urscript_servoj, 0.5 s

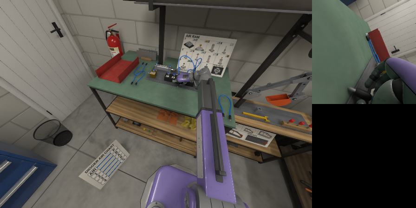R joints -8 96 182 54 -79 -104, 730 264 834, 35 32 -88, -25 94 24, 10, tips 18 28 104, 18 68 105, 6 36 86, -8 31 79, -18 32 70. Torso joints 418. Base. Head 20 50. Camera 28 198 1394, 60 22 -77, 34 -94 0
servoj([-0.1479, 1.6812, 0.182, 0.9342, -1.3860, -1.8238])
rq_move(229)
set_thumb([0.018, 0.028, 0.104])
set_index([0.018, 0.068, 0.105])
set_middle([0.006, 0.036, 0.086])
set_ring([-0.008, 0.031, 0.079])
set_little([-0.018, 0.032, 0.070])
set_torso([0.418])
set_base([0.000, 0.000, 0.0000])
set_head([0.3505, 0.8735])

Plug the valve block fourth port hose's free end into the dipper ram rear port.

servoj([-0.1487, 1.6796, 0.182, 0.9343, -1.3849, -1.8235])
rq_move(250)
set_thumb([0.017, 0.033, 0.104])
set_index([0.018, 0.063, 0.104])
set_ring([-0.008, 0.032, 0.078])
set_little([-0.018, 0.032, 0.071])
